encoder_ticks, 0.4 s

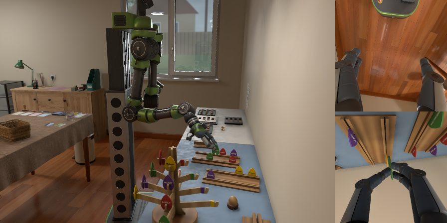R joints 24 -20 124 -33 -61 -83, 446 -413 922, 67 -9 -74, 18 98 5, 0, tips 0 -7 144, 12 7 146, -12 6 146. L joints 88 -27 133 -41 -103 -99, 16 422 887, 0 0 -100, -100 0 0, 126, tips 0 75 145, 12 -74 147, -12 -74 147. Torso joints 665. Base. Camera 273 -1616 1404, -5 97 -24, 100 5 0
2324,1825,3460,1677,1350,1108,0,0,-7,144,12,7,146,-12,6,146,3050,1738,3556,1578,877,926,126,0,75,145,12,-74,147,-12,-74,147,665,0,0,2048

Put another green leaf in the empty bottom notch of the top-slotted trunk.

2646,1863,3457,1976,1440,729,0,0,22,124,12,-18,132,-12,-19,131,3050,1737,3556,1578,877,927,126,0,75,145,12,-74,147,-12,-74,147,665,0,0,2048
